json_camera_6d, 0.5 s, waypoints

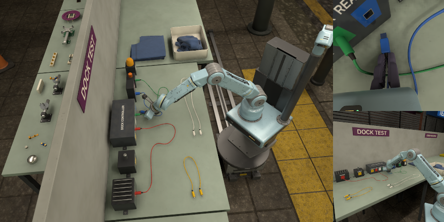R -126 7 1657, -58 30 76, 37 -73 58, 6. Base. Camera 1297, -5 -63 -77
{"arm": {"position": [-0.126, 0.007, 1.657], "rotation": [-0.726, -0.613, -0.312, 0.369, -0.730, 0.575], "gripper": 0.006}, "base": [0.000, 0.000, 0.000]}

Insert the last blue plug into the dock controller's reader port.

{"arm": {"position": [-0.126, -0.006, 1.643], "rotation": [-0.728, -0.592, -0.345, 0.328, -0.743, 0.583], "gripper": 0.000}, "base": [0.000, 0.000, 0.000]}
